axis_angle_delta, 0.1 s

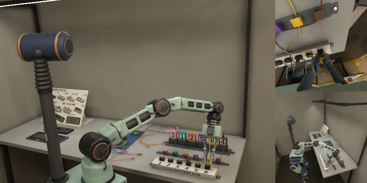R 529 -275 921, -53 -11 -84, 21 -98 0, 14. Base. Camera -647 -832 1644, 74 63 -26, 64 -77 -6

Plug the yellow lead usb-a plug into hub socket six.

position: 0.0 0.0 -0.2; rotation: 0.17 0.98 0.00 0.3; gripper: 0.0
base: 0.0 0.0 0.0
